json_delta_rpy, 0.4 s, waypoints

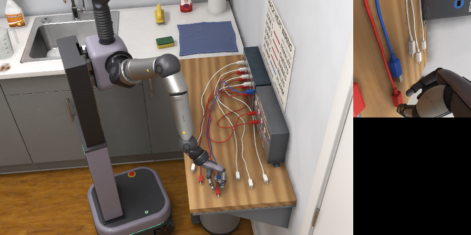R 265 -644 28, -16 -55 -82, 96 -29 0, 8, tips 13 24 105, 13 55 106, 5 36 62, -8 34 55. Base. Camera -174 -1566 1328, 23 70 -68, 93 -35 -5

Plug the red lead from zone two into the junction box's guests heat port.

{"arm": {"position": {"x": 0.1, "y": -0.6, "z": -17.1}, "rotation": {"roll": -0.1, "pitch": -0.1, "yaw": -0.2}, "grip": 0.00, "thumb": {"thumb_x": 0.4, "thumb_y": 7.9, "thumb_z": -0.9}, "index": {"index_x": 0.4, "index_y": -7.6, "index_z": -0.8}, "middle": {"middle_x": -0.2, "middle_y": 0.0, "middle_z": -1.1}, "ring": {"ring_x": 0.0, "ring_y": -0.1, "ring_z": 0.0}}, "base": {"forward": 0.2, "left": 0.2, "turn_left": 0.0}}
